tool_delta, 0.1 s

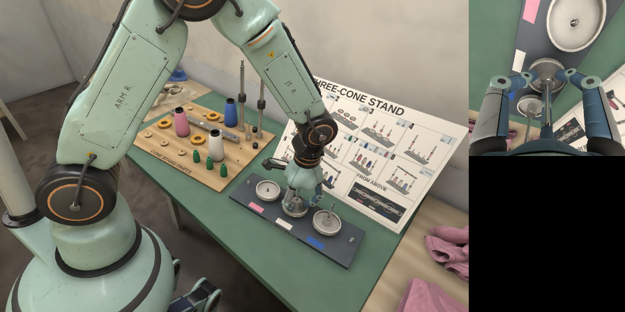R 162 565 450, -1 100 0, 71 0 70, 34, tips 0 -25 147, 22 12 146, -22 12 146. Base. Camera 1397, -1 66 75, 100 1 0

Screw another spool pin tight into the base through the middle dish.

R500500500500500444501t500500499i500500500m500500500 B500500500
